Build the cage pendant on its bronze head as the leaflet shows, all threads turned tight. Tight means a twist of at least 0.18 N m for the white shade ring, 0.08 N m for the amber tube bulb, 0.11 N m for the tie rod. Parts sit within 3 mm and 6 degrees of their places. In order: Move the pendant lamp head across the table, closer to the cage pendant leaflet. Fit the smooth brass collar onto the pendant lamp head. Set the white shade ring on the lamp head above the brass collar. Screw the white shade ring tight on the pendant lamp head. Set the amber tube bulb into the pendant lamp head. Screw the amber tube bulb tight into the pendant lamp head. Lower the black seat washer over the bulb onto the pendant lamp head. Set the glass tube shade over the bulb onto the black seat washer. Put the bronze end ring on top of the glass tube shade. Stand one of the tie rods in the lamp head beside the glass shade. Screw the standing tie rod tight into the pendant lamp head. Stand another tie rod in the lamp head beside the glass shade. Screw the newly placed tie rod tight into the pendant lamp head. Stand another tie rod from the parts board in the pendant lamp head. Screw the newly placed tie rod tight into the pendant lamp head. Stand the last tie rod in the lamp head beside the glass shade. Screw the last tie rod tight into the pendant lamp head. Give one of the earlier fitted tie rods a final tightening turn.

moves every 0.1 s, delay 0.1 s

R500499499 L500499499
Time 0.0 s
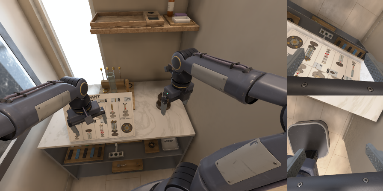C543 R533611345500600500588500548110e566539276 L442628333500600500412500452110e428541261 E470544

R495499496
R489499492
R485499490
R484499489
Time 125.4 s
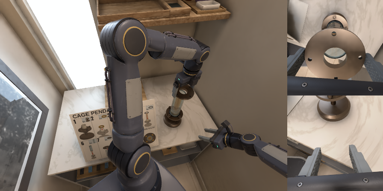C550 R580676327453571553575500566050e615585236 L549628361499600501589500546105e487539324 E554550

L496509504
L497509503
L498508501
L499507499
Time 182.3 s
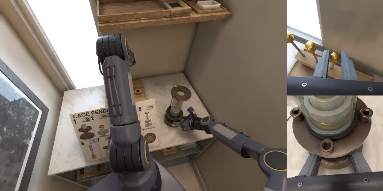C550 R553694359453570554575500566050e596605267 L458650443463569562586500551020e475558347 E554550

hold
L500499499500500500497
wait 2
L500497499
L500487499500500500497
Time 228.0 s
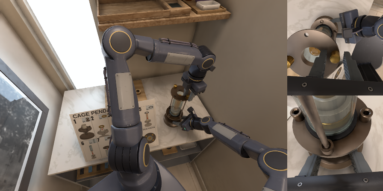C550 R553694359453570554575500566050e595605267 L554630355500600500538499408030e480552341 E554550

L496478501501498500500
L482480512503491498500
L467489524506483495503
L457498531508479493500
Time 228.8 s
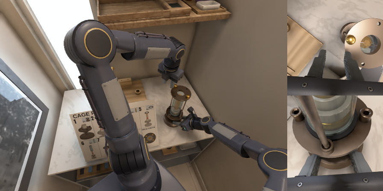C550 R553694359453570554575500566050e595605267 L527626376509598520577506436033e468538317 E554550

L452507534510477495500
L453507533510478496500
L451508534511477497500
L452507532511478497500
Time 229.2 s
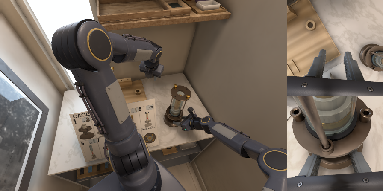C550 R553694359453570554575500566050e595605267 L509629390506594535593507463033e468536313 E554550

L451507533511477498500
L451507533511478498500
L452506533512479499500
L451506532512478499500e491511517
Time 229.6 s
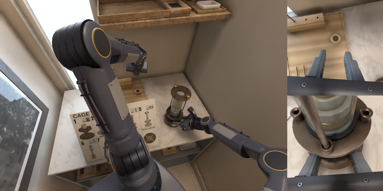C550 R553694359453570554575500566050e596605267 L485633407493585552600506502033e466538317 E554550

L452506531511478500500
L450507532511478500500
L452507532512479501500
L453509532511481502500
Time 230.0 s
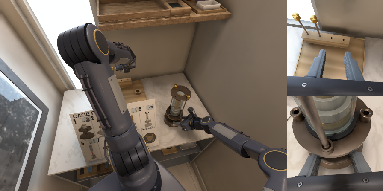C550 R553694359453570554575500566050e596605267 L464636422476576560594503535033e463544326 E554550

L458512531509483502500
L468514526506488501500
L480513520504494501500
L491507510
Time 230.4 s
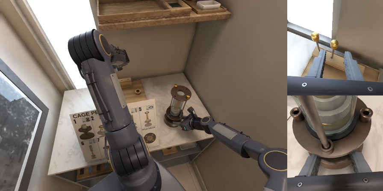C550 R553694359453570554575500566050e596605267 L450642433464571561586500551033e462551335 E554550

hold
hold
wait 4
L501499499
hold
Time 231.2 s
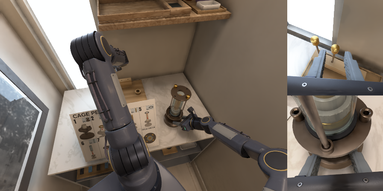C550 R553694359453570554575500566050e596605267 L449643435463570561586500551033e461553338 E554550

hold
hold
L497503502
L495507506501499500500
L493511510e494513511
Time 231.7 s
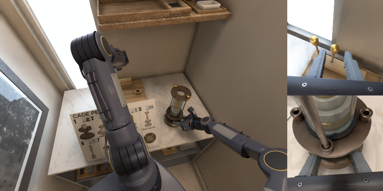C550 R553694359453570554575500566050e596605267 L449644436463570561586500551033e461555339 E554550

L493513511
L493511509
L496507506
hold
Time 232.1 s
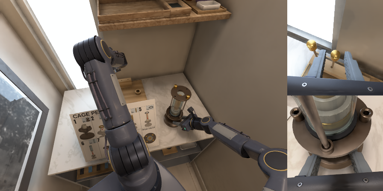C550 R553694359453570554575500566050e596605267 L446649440463570561585500552033e459560343 E554550

L500500500
hold
hold
L500499499500500500497
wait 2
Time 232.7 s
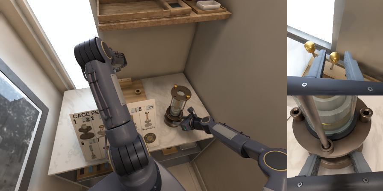C550 R553694359453570554575500566050e596605267 L446650441463569562586500552033e459561344 E554550

hold
L500499499500500500497
hold
L500499499500500500497
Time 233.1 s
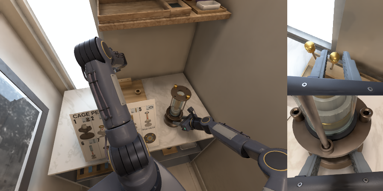C550 R553694359453570554575500566050e596605267 L446650441463570562586500552027e459561344 E554550

hold
L499499499500500500497
hold
L500499499500500500497
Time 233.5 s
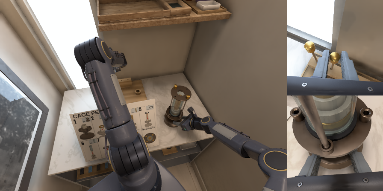C550 R553694359453570554575500566050e596605267 L446650441463570561585500552021e459561344 E554550

hold
L500499499500500500497
hold
L500497499
L500487499501501500497
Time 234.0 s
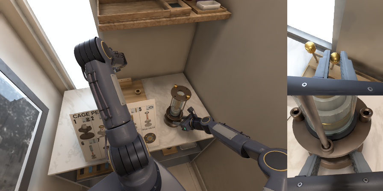C550 R553694359453570554575500566050e596605267 L446650441463570561585500552017e459561344 E554550

L500475499
L500465498500500500500
L501462498
L504462493
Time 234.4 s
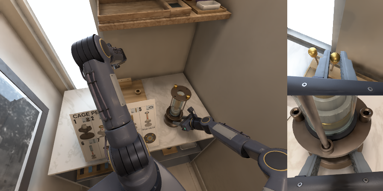C550 R553694359453570554575500566050e596605267 L446639441463569562586500551017e460555338 E554550

L508466486
L518469472
L527473459500499500500
L533478452500497500500
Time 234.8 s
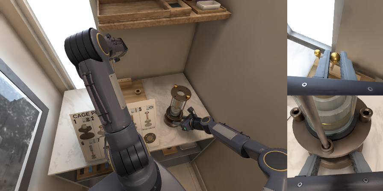C550 R553694359453570554575500566050e596605267 L450626434463570562586500551017e462547330 E554550

L534484452500497500500
L535489451500496500500
L536493450500495500500
L537496451500495500500
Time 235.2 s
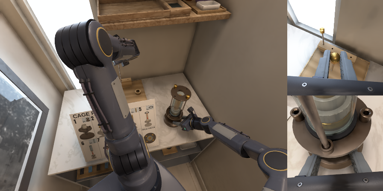C550 R553694359453570554575500566050e595605267 L466618411460569560583500556017e469535311 E554550

L540495451500496500500
L541492454
L541488457
L544482459499502500500e502496480
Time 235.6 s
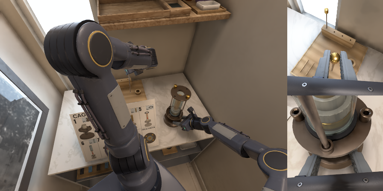C550 R553694359453570554575500566050e595605267 L483616390457569558581500559017e470532302 E554550

L545478464499504500500
L546474468500506500500
L547470472500509499500
L547465476500511499500
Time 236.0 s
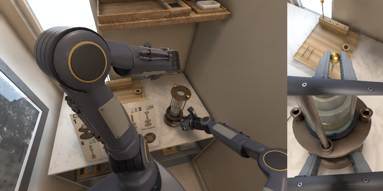C550 R553694359453570554575500566050e595605267 L499607377460569561584500555017e469531296 E554550

L545463481500512500500
L545461484500513500500
L545460485500514500500
L545461485500515500500
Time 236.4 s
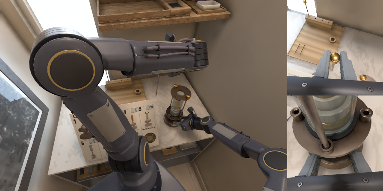C550 R553694359453570554575500566050e595605267 L522589366474569567593500536017e467532297 E554550

L544466485500514500500
L534481487500510500500
L524496490500507499500
L512501494
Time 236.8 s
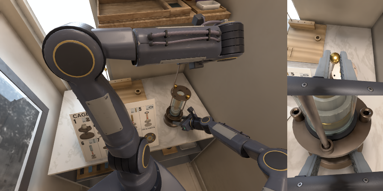C550 R553694359453570554575500566050e595605267 L537578361485570570598501520017e469533306 E554550

L503500497
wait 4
L499500499
hold
hold
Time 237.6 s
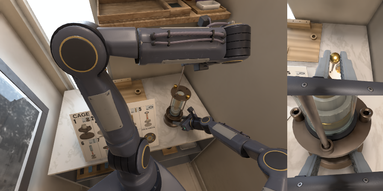C550 R553694359453570554575500566050e595605267 L540579359488570571599500517017e470534308 E554550

hold
L497504499499501500500
L495509499497501500500
L496511499
L498512499
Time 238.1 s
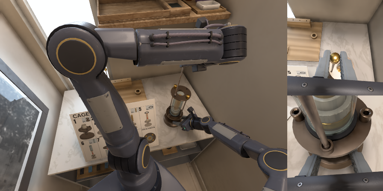C550 R553694359453570554575500566050e595605267 L539581359488571569599500516017e469533306 E554550

L499518499
L500525499
L500528499
L499528499
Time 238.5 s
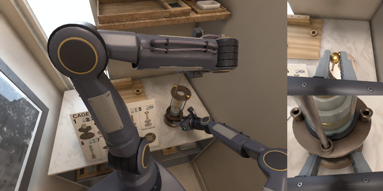C550 R553694359453570554575500566050e595605267 L539591359488571569599500516017e470534309 E554550

L499528499
L500528499e505507522
L500528499
L499528499
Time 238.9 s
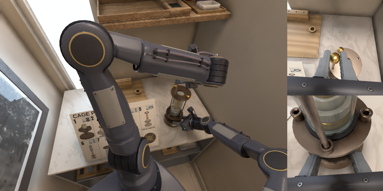C550 R553694359453570554575500566050e595605267 L539602359488571569599500516017e472536314 E554550

L500528498
L500528498
L499529499
L499528499
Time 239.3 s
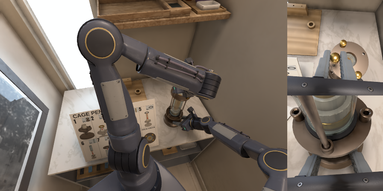C550 R553694359453570554575500566050e595605267 L539617359488571569599500516017e476541326 E554550

L500523499
L500519499
L500514498
L499510499
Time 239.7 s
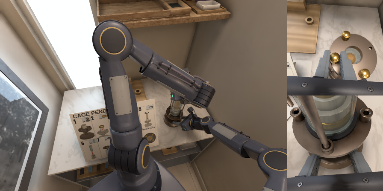C550 R553694359453570554575500566050e595605267 L539626359488571569599500516017e479544331 E554550

L499505499
hold
hold
L499501499499500500513
hold
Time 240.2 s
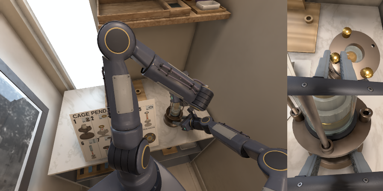C550 R553694359453570554575500566050e595605267 L539628359489571569599500516017e481545333 E554550

hold
hold
hold
hold
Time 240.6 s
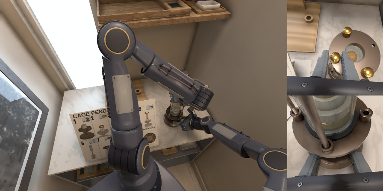C550 R553694359453570554575500566050e595605267 L539629359489572569599500516029e481545333 E554550

L500499499498500498500
L500497499495501495500e487495491
L501497499492502493500
L501498499490502492500
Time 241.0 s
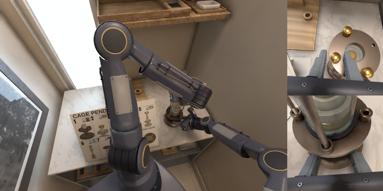C550 R553694359453570554575500566050e595605267 L539629359491575566599498516030e478544332 E554550

L501499498486503491500
L501499497479503490500
L501499497474502492500
L501498498469501496500
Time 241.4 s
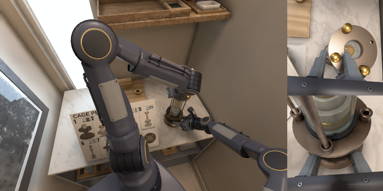C550 R553694359453570554575500566050e595605267 L539628359505590543598488514030e469538318 E554550

L500497497470492498500
L499498496477476500500
L498499496484461501500
L498499498491452500500e505505509
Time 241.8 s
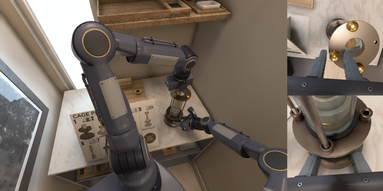C550 R553694359453570554575500566050e595605267 L539628358504600509594493534030e468543326 E554550

L499499498496447500500
L499499499498446501500
L500499499499443501500
L500499499500443500500
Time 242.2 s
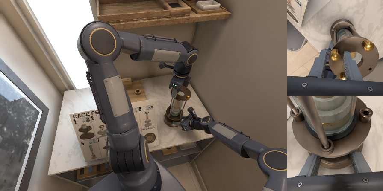C550 R553694359453570554575500566050e595605267 L539627358500600500534500594030e472542327 E554550

L499499499500443500500e503498497
L499499498500443500500
L500500499500443500500
L500500499500443500500
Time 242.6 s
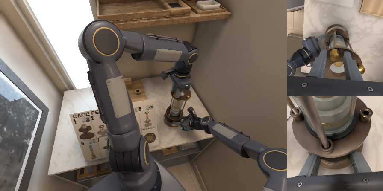C550 R553694359453570554575500566050e595605267 L539627358500600500460500592030e473541326 E554550

L500500499500443500500
L500499499500444500500
L500499499500445500500
L500499499501445500500
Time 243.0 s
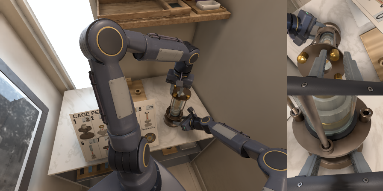C550 R553694359453570554575500566050e595605267 L539627358499600500402499520030e475540324 E554550

L499500499501451500500e500500499
L499500499500463499500
L499500499500473499500
L500499499500480500500
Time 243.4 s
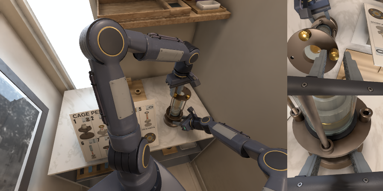C550 R553694359453570554575500566050e595605267 L539627358500600500410500456030e475539323 E554550

L500500499500483500500
L500500499500483500500
L500500499500483500500
L500500499500483500500
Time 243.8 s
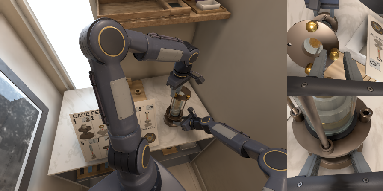C550 R553694359453570554575500566050e595605267 L539627358500600500423500436030e476539323 E554550

L500502499500485500500
L500504499500488500500
L500505499501491500500
hold
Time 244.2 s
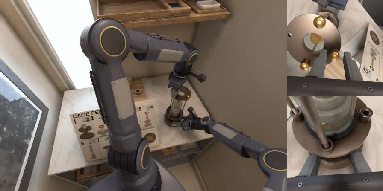C550 R553694359453570554575500566050e595605267 L539628358500600500440499420030e476539323 E554550

hold
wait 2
L500499499500500500496
L501499499499500500500
hold
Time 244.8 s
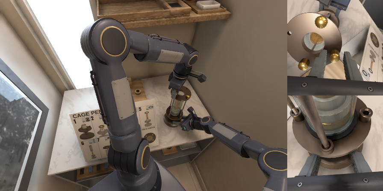C550 R553694359453570554575500566050e595605267 L539629358500600500443500418030e476539323 E554550

hold
hold
L500499499500500500497
hold
